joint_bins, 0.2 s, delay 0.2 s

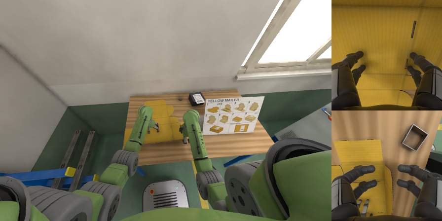R joints -2 -20 41 85 51 -135 -128, 417 -188 73, 0 0 -100, -100 0 0, 44, tips 18 -30 130, 18 30 131, -18 30 130, -18 -30 130. L joints -16 10 30 51 35 -109 -39, 532 64 17, 2 0 -100, 0 100 0, 104, tips 18 60 147, 18 -60 146, -18 -60 147, -18 60 147. Torso joints 808. Base. Head -7 53. Camera 101 -9 827, 60 -7 -80, -12 -99 0

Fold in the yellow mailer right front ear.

128 143 118 114 119 143 119 89 128 128 128 128 128 128 128 128 128 128 128 128 128 128 128 128 128 128 128 206 128 128 128 128 128 128 128 128 128 128 128 128 128 128 128 128 128 128
